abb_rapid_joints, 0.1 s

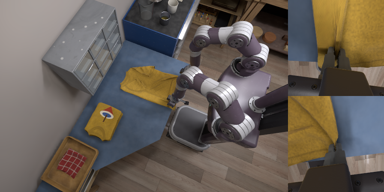R joints 0 54 53 87 -2 -27 -1, 341 -187 788, 20 1 -98, 4 -100 0, 3. L joints -27 59 45 81 0 -11 22, 341 44 780, 9 -4 -100, -9 -100 4, 11. Torso joints 843. Base. Camera 381 450 1957, 14 -30 -94, -91 -41 0
T_ROB_R: MoveAbsJ [0.1,54.4,53.0,87.4,-1.6,-26.5,-0.8], vmax, fine, tool0;
T_ROB_R: g_MoveTo 3.1;
T_ROB_L: MoveAbsJ [-27.4,58.7,45.5,80.6,0.2,-10.6,22.0], vmax, fine, tool0;
T_ROB_L: g_MoveTo 10.9;
Set_torso [843.0];
Set_base [0.0,0.0,0.0];

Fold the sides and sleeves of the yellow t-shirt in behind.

T_ROB_R: MoveAbsJ [-0.1,54.4,52.8,87.5,-1.6,-25.8,-0.6], vmax, fine, tool0;
T_ROB_R: g_MoveTo 5.4;
T_ROB_L: MoveAbsJ [-28.0,59.0,45.3,80.3,0.3,-10.2,21.9], vmax, fine, tool0;
T_ROB_L: g_MoveTo 14.4;
